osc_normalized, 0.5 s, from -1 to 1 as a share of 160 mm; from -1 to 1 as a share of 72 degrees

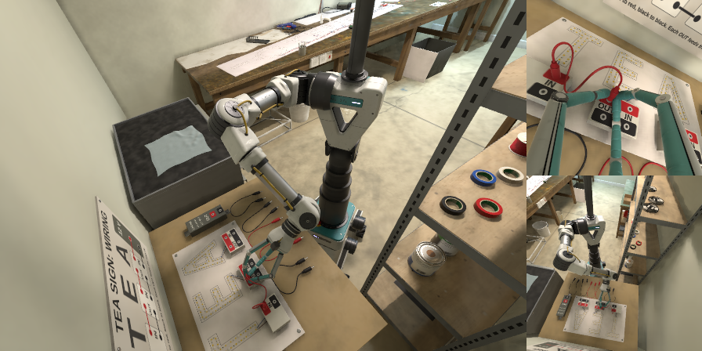R 663 -91 46, 72 -38 -59, -50 -86 -6, 7, tips 0 -14 199, 6 6 197, -3 6 196. Base. Camera 860 178 835, -56 -42 -72, -50 86 -11

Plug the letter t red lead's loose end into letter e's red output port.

[0.003, -0.001, 0.032, 0.000, 0.000, 0.000, 0.90, 0.000, -0.115, 0.037, 0.073, 0.084, 0.035, -0.071, 0.077, 0.046, 0.000, 0.000, 0.000]
